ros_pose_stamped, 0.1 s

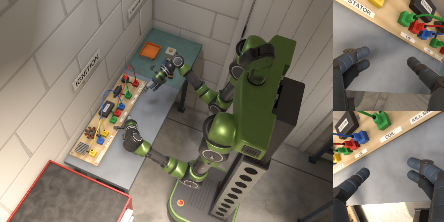R 551 -185 134, 39 33 -86, -29 -84 -45, 60, tips 0 -39 145, 12 38 147, -12 38 147. L 552 106 133, 39 -34 -86, 29 -84 46, 60, tips 0 39 145, 12 -38 146, -12 -38 146. Base. Camera 100 849 1631, 17 -52 -84, -92 -39 6
right_pose: {position: {x: 0.5512, y: -0.1848, z: 0.1340}, orientation: {x: -0.946, y: 0.190, z: -0.162, w: 0.207}}
right_gripper: {position: 0.0604}
right_thumb: {thumb_x: 0.0000, thumb_y: -0.0395, thumb_z: 0.1452}
right_index: {index_x: 0.0115, index_y: 0.0379, index_z: 0.1468}
right_middle: {middle_x: -0.0115, middle_y: 0.0382, middle_z: 0.1466}
left_pose: {position: {x: 0.5518, y: 0.1063, z: 0.1326}, orientation: {x: 0.945, y: 0.192, z: 0.162, w: 0.211}}
left_gripper: {position: 0.0597}
left_thumb: {thumb_x: 0.0000, thumb_y: 0.0389, thumb_z: 0.1452}
left_index: {index_x: 0.0115, index_y: -0.0378, index_z: 0.1464}
left_middle: {middle_x: -0.0115, middle_y: -0.0379, middle_z: 0.1462}
base: {forward: 0.0000, left: 0.0000, turn_left: 0.000}

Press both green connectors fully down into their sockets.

right_pose: {position: {x: 0.5370, y: -0.1811, z: 0.1459}, orientation: {x: -0.948, y: 0.102, z: -0.226, w: 0.201}}
right_gripper: {position: 0.0605}
right_thumb: {thumb_x: 0.0000, thumb_y: -0.0392, thumb_z: 0.1452}
right_index: {index_x: 0.0115, index_y: 0.0383, index_z: 0.1468}
right_middle: {middle_x: -0.0115, middle_y: 0.0378, middle_z: 0.1465}
left_pose: {position: {x: 0.5377, y: 0.1190, z: 0.1444}, orientation: {x: 0.947, y: 0.103, z: 0.227, w: 0.202}}
left_gripper: {position: 0.0604}
left_thumb: {thumb_x: 0.0000, thumb_y: 0.0390, thumb_z: 0.1451}
left_index: {index_x: 0.0115, index_y: -0.0385, index_z: 0.1468}
left_middle: {middle_x: -0.0115, middle_y: -0.0384, middle_z: 0.1460}
base: {forward: 0.0000, left: 0.0002, turn_left: 0.000}
